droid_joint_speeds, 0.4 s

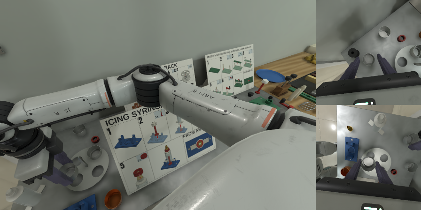R joints 85 -8 -90 71 -95 89 -3, 429 109 916, -1 -1 -100, 99 -14 -1, 54. L joints 96 34 -119 73 -75 45 -5, 633 199 876, 30 -23 -93, -62 -78 0, 68. Torso joints 387. Base. Camera 138 -47 1360, 59 -41 -69, -57 -82 0

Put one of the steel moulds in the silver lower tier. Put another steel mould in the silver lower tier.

[-0.10, -0.08, -0.07, -0.18, -0.07, -0.10, -0.09, 0.64, 0.00, 0.00, 0.00, 0.00, 0.01, 0.01, 0.02, 0.47, 0.000, 0.000, 0.000, 0.000]
